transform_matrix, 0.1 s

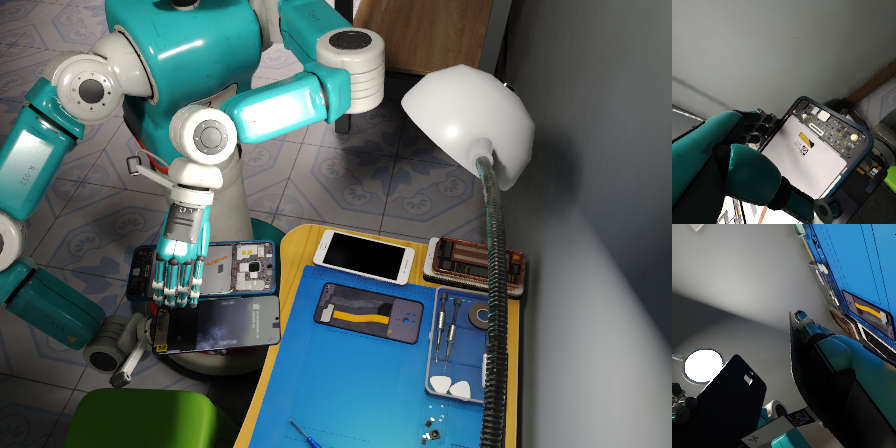R 368 -174 170, 28 37 88, 52 72 -47, 19, tips 37 69 49, 18 95 64, 2 101 67, -12 96 64, -26 82 55. L 346 -185 241, -8 -19 -98, -73 68 -7, 63, tips 17 11 77, 14 -70 80, 2 -66 85, -9 -65 81, -24 -81 57. Camera 756 -271 782, -50 39 -77, 62 79 0
right matrix: 0.806 0.518 0.285 0.368 -0.591 0.717 0.369 -0.174 -0.012 -0.466 0.885 0.170; gripper: 0.019; thumb: 0.037 0.069 0.049; index: 0.018 0.095 0.064; middle: 0.002 0.101 0.067; ring: -0.012 0.096 0.064; little: -0.026 0.082 0.055
left matrix: -0.676 -0.733 -0.076 0.346 -0.712 0.677 -0.190 -0.185 0.191 -0.074 -0.979 0.241; gripper: 0.063; thumb: 0.017 0.011 0.077; index: 0.014 -0.070 0.080; middle: 0.002 -0.066 0.085; ring: -0.009 -0.065 0.081; little: -0.024 -0.081 0.057

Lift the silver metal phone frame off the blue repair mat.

right matrix: 0.806 0.518 0.285 0.368 -0.591 0.717 0.370 -0.174 -0.012 -0.467 0.884 0.170; gripper: 0.020; index: 0.018 0.094 0.064; little: -0.026 0.082 0.056
left matrix: -0.673 -0.736 -0.076 0.345 -0.715 0.673 -0.188 -0.186 0.189 -0.072 -0.979 0.236; gripper: 0.055; thumb: 0.012 0.007 0.077; index: 0.014 -0.059 0.082; middle: 0.003 -0.057 0.085; ring: -0.009 -0.056 0.083; little: -0.024 -0.080 0.058
